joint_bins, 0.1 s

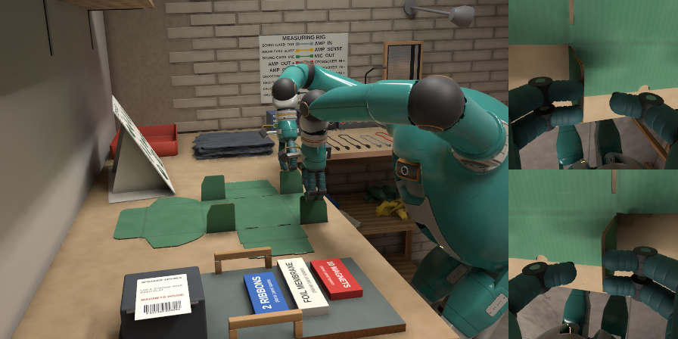R joints 134 76 -88 118 -66 70 -22, 449 -111 71, 0 27 -96, 0 -96 -27, 20, tips 0 -22 129, 12 15 126, -12 15 126. L joints 139 74 -95 117 -63 68 -23, 450 102 72, -1 -27 -96, 0 -96 27, 20, tips 0 22 129, 12 -15 127, -12 -15 127. Torso joints 342. Base. Camera 749 1202 455, -14 -95 -27, -99 16 -3

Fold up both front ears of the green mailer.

124 126 129 129 127 118 129 44 128 128 128 128 129 129 128 128 128 124 126 129 129 128 118 128 44 128 128 128 128 127 129 128 127 129 128 128 128 128
